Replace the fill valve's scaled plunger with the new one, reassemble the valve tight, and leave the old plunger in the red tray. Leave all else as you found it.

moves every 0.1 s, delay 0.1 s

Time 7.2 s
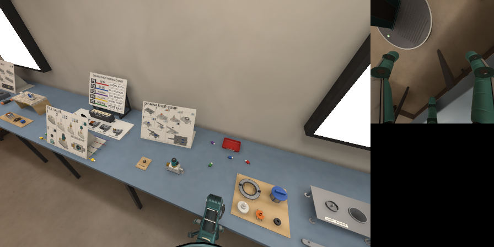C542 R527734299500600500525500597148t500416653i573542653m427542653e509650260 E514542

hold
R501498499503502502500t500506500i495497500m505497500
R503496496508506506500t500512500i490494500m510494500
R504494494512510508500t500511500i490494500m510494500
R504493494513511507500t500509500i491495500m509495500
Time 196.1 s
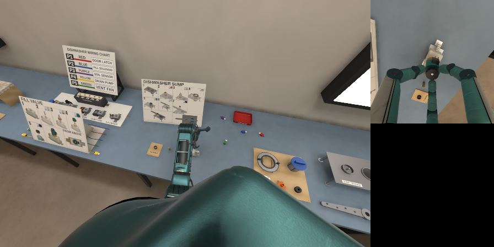C555 R506694354500600499467499406035t500474652i522513653m478513652e493642273 E451554

R500500499500502500500
R500500499500503500500t500505500i495497500m504498500
R500500500500504500500t500505500i495497500m504498500
R500500500500509500500t500502500i495497500m500500501
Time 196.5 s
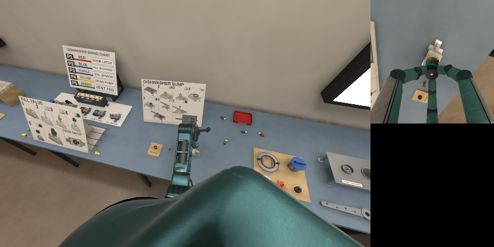C555 R506694354500600499464499407025t500479652i517510653m481511653e493642273 E451554

R499500500499526500500t500506497i491495495m508495496
R499500500499543500500t500518490i477487484m524486485
R500500501500550500500t500529482i466480471m535480472
R500500501500551499500t500531481i464479469m536479470
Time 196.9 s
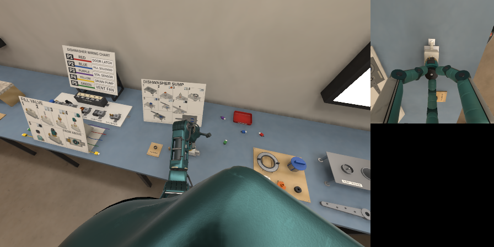C555 R506694354499600499426498433020t500480652i514508652m483510652e491641276 E451554

R500499501500552499500t500530481i465480470
R500499501500552499500
R501499501500552500500
R501499501500551500500
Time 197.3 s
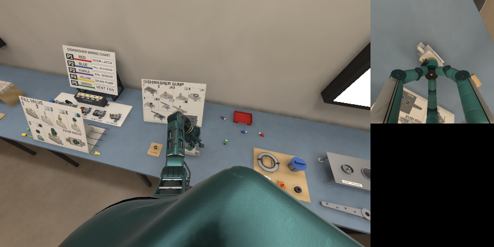C555 R506695354499600500400499504019t500481652i514508652m484509651e490635287 E451554

R501499501499551500500
R501499500499552500500
R502499500500552501500
R502499500500552501500
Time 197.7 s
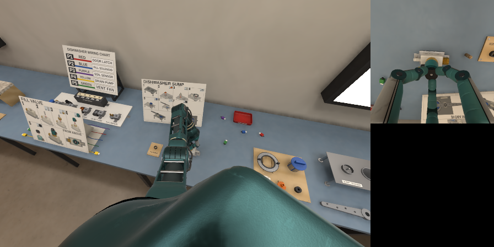C555 R506695354500600501431499572019t500481651i514508652m484509651e491624300 E451554

R502498499500552500500
R501498499500552501500m534479472
R502499499500552501500
R501499499500552501500
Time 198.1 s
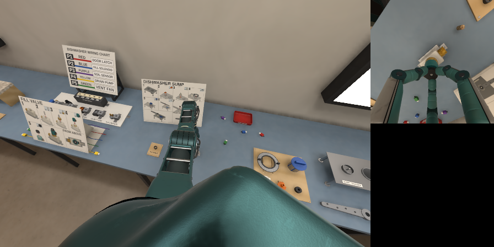C555 R506695354501600501501499600019t500481651i514508652m484509651e498613309 E451554

R501498498500552501500
R501499498500552501500
R501499498500552501500
R500499498501552501500
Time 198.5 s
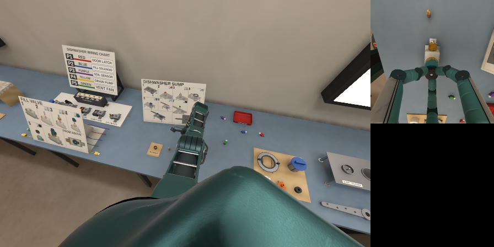C555 R506695354502600500571499570019t500481652i514508652m484509651e503616306 E451554

R500499498501552501500
R500499498501552501500i466479470m534479472
R500499498501552500500i466479470m534479472
R499499498501552500500i466479470m534479472
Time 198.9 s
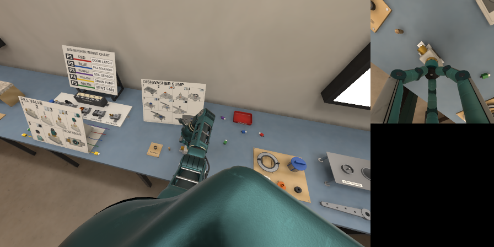C555 R506695354502600499600498501019t500481652i514508652m484509651e505628293 E451554

R499499498501552500500i466479471m534479472
R499499499501552500500i466479470m534479472
R499499499501552500500i466479471m533479472
R499499499502552499500i466479471m533479472
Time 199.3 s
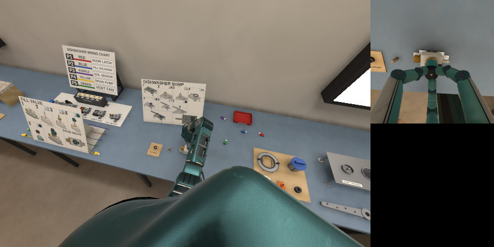C555 R506695354501600497572498430019t500481652i514508652m484509651e501637281 E451554

R499499499501552499500i466479471m533479472
R499499500501548500500i466479471m533479472
R499498501502530500500i466479471m533479472
R499498501i466479471m533478472
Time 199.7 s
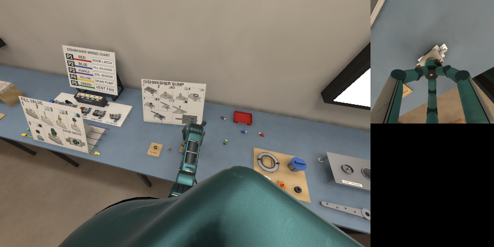C555 R506695354499600498508498400019t500481651i514508652m484509651e496642273 E451554

Ri466479471m533478472
Ri466479471m533478472
Rt500524487i473483480m526483481
R499498501500499500500t500508496i490494495m510493495
R499499501500498500500t500499500i500500501m500500501
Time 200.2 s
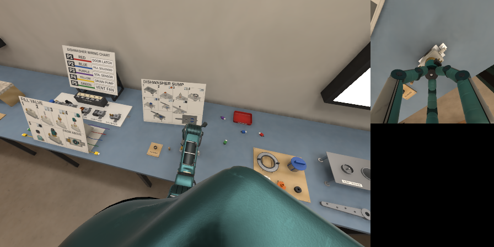C555 R506695354500600499505499400020t500481652i514508652m484509651e495642272 E451554

R499499501500496500500t500499500i501500500m499500500
R499499501500492500500t500499500i501500499m499501499
R500500500500476500500t500498500i501500499m499501499
R500500500500459500500t500496500i504502499m496502500
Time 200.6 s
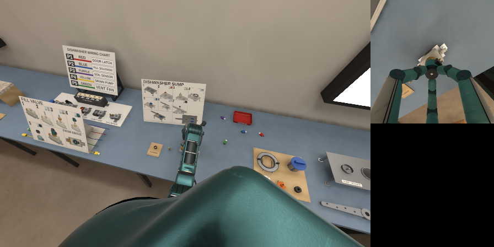C555 R506694354500600498516498401025t500478652i517510653m482510652e496642273 E451554

R500500501500451500500t500495500i506503500
R500500501500449501500t500496500i506503500m496502501
R501499501500449501500t500499500i503502500
R501499500500450501500
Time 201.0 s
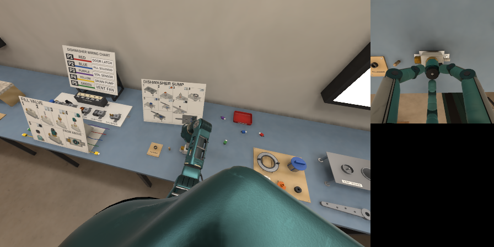C555 R506695354501600499578498437036t500473652i523513652m478512652e500639279 E451554

R500500500500450501500
R500500500500450500500
R500499501500450500500
R500500501500450500500
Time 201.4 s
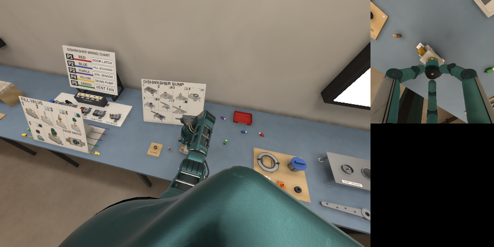C555 R506695354502600500600498508036t500474652i523513652m478513652e504631291 E451554

R500500500500450500500
R500499500499449500500
R499499500499449500500
R499499500500450500500
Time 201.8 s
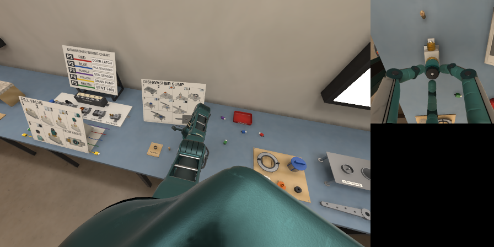C555 R506694354501600501566499575036t500474652i523513652m478513652e504619304 E451554

R499499500500450500500
R499499500500450500500
R499500500500450500500
R500500500500449500500
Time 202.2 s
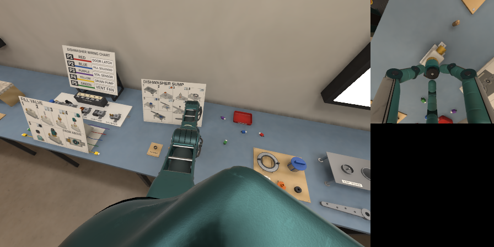C555 R506694354499600501497499600036t500474652i523513652m478513652e499612310 E451554

R500500500500449499500
R499500499500453499500
R499500499500471499500
hold
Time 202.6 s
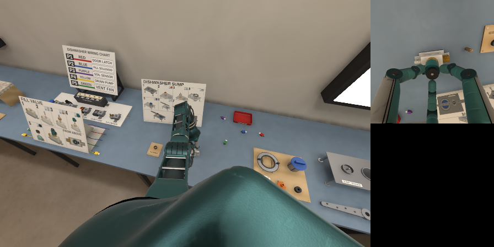C555 R506694354499600500433499574036t500474652i523513652m478513652e493621303 E451554

R500500500500499500500
R500501500500500500500
hold
R500500500
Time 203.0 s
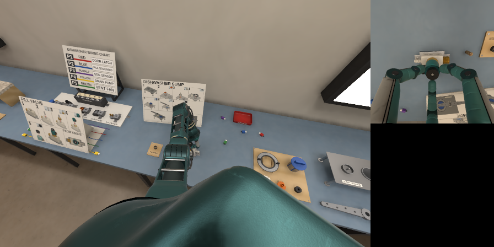C555 R506694354499600500430499572036t500474652i523513652m478513652e492623302 E451554

hold
R500499501
hold
hold
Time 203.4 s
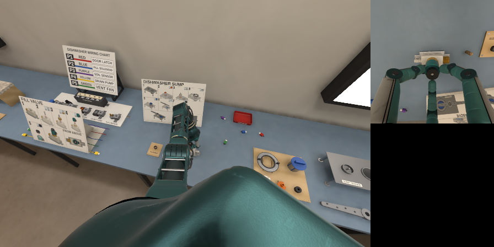C555 R506694354499600500431499572036t500474652i523513652m478513652e492622302 E451554

hold
Rt500504500i496498500m504498500
R500500500500501500500
R500500500500502500500t500504500m504497500
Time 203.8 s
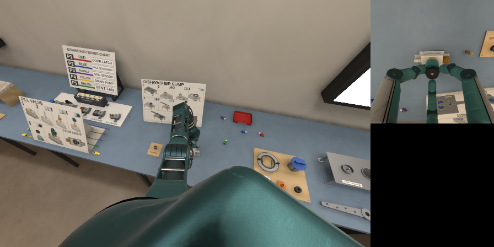C555 R506694354499600500431499572032t500476652i522513652m479512653e492622302 E451554

R500500500500503500500t500504500i496498500m504497500
R500500500500504500500t500504500i496498500m504497500
R500500500500509500500t500504501m501500500
R499500500500525500500t500501500i499499500m502499499
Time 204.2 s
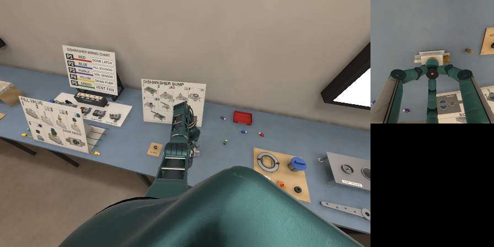C555 R506694354500600501435499576024t500480652i518510653m483510653e492621303 E451554

R499500500500540500500t500512494i485491492m517490491
R500500500500547500500t500524486i472484480m531482478
R500500500500548501500t500531480i464479470m538478468
R499499500500548501500m536479469
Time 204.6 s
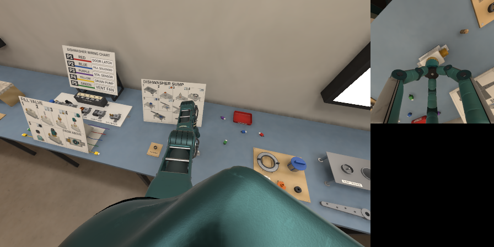C555 R506695354500600501489499599020t500481652i516509652m485509652e496613310 E451554

R499498500500548500500
R499498501500548500500m535480470
R499499501501549500500t500528482
R500499501501549500500
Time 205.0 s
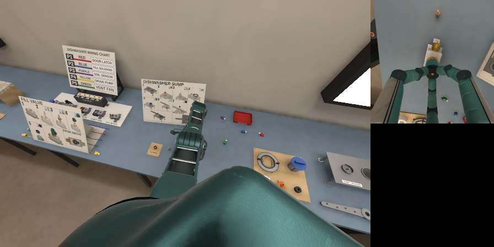C555 R506695354501600500558499582019t500482651i516509651m485509652e503613309 E451554

R500499501501548501500
R500499501501548501500
R500499501501548500500
R500499501500548500500
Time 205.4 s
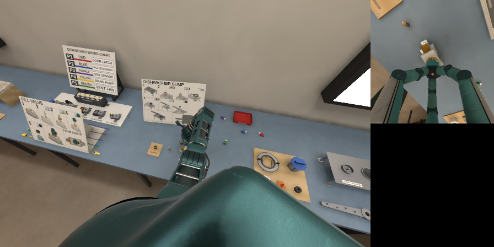C555 R506695354501600500597499522019t500482651i516509651m485509652e505626297 E451554

R500499501500548500500
R500499501501548500500
R501499501501547500500
R501498501501540500500
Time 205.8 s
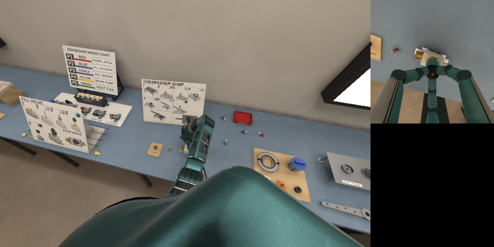C555 R506695354501600499588499452019t500482651i516509651m485509652e503635285 E451554

R501498501501532500500
R501498501500522500500
R501498501500513499500
hold
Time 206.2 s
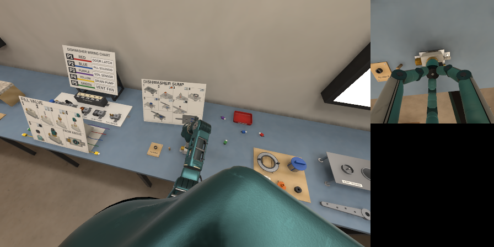C555 R506695354500600498560499420019t500482651i516509651m485509652e500639277 E451554

hold
R501498501501500500500
hold
R501498501500501500500
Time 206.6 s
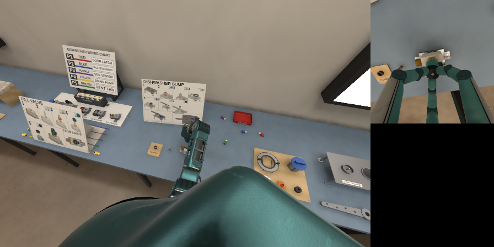C555 R506695354500600499558499419019t500482651i516509651m485509652e499640277 E451554

R501498501500508500500
R501498501500514500500
R501498501500517499500
R501498501500516499500
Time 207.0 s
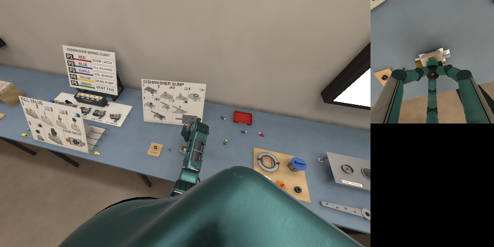C555 R506695354500600499546499411019t500482651i516509651m485509652e499640275 E451554

R501498500500510500500
hold
hold
R501499500500508499500
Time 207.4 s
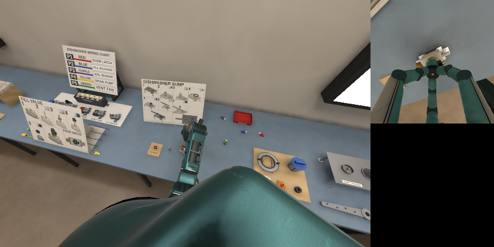C555 R506695354500600499535499407019t500482651i517510651m485509652e498641274 E451554

R501499500500516499500
R501499500500518500500
R501499500500516500500
R501499500500510500500
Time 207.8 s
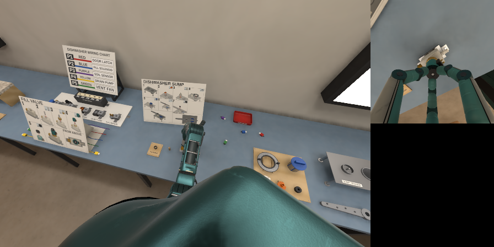C555 R506695354500600499516499401019t500482651i517510651m485508651e497642273 E451554

hold
hold
Rt500522488i471483480m528485481
R501499500500499499500t500508497i489494495m511494495
R501499500500497499500t500499500i500500501m499500500
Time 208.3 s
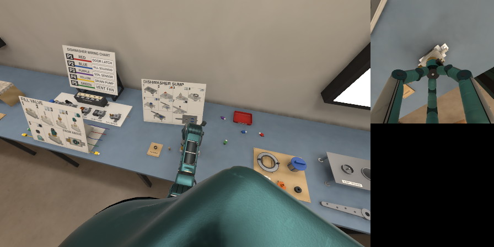C555 R506695354500600499511499401020t500482651i517510652m485509652e496642273 E451554

R501499500500493500500t500499500i501500500
R501500499500478500500t500498499i501501499m499501499
R501501499500463500500t500498499i501501499m499500499
R501500499500456500500t500496499i503502499m498501499
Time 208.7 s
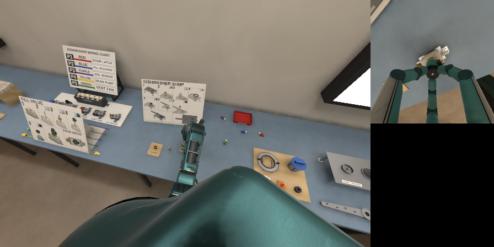C555 R506694354501600499534499406025t500480651i519511652m482510652e497641274 E451554

R500500499499454501500t500497500
R500500500499453501500t500499500i502501500
R500500500500453501500t500499501m497502501
R499500500500454501500
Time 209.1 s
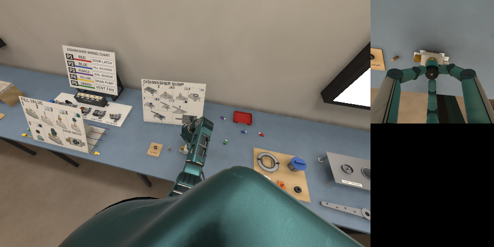C555 R506694354501600500586499450030t500477651i521512651m480511651e501637281 E451554

R499500500499458500500t500498501i501500501
R499499500499474500500
R500499499500490501500t500498501
R500500499
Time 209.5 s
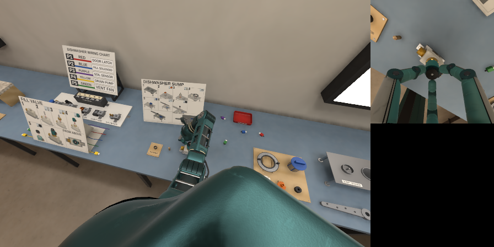C555 R506694354501600500600499497034t500475652i522513652m478513652e504631290 E451554

hold
Rt500503500i498499500m502499500
R500500500499501499500t500505500i496498500m504498500
R500500500499502499500t500505500i496498500
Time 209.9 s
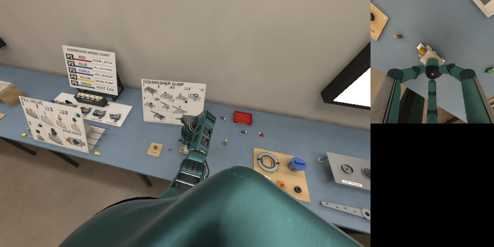C555 R506694354501600500600499497033t500475653i522512652m479512652e505631291 E451554

R500500500500502500500t500505500i496497500m504498500
R500500500500503500500t500505500i496497500m504498500
R501500500500505500500t500501500i498499500m504498500
R500500500500508500500t500506497i492496496m508496496
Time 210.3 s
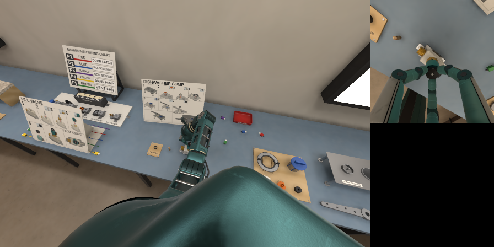C555 R506694354501600499600499493024t500480653i518510653m482510653e504631290 E451554

R500500500500519500500t500519490i477487486m522487486
R500500500500531500500t500524487i471483480m528484480
R500500500501536500500t500526485i469482477m531482477
R499499500501536500500t500529483i468481475m533481474
